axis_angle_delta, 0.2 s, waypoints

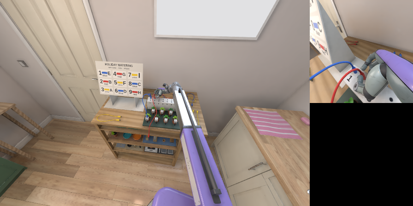R 769 445 1055, -50 54 -67, 81 57 -14, 2, tips 18 32 104, 19 63 105, 6 35 83, -8 29 73, -18 31 67. Base. Head 18 43. Camera 36 199 1686, 70 23 -68, 31 -95 0

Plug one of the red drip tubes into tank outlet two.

position: -0.1 0.1 -0.1; gripper: 0.0; thumb: 0.0 0.4 -0.1; index: 0.0 -0.3 -0.1; middle: 0.0 0.1 0.3; ring: -0.1 0.2 0.3; little: 0.0 0.1 0.3
base: 0.0 0.0 0.0
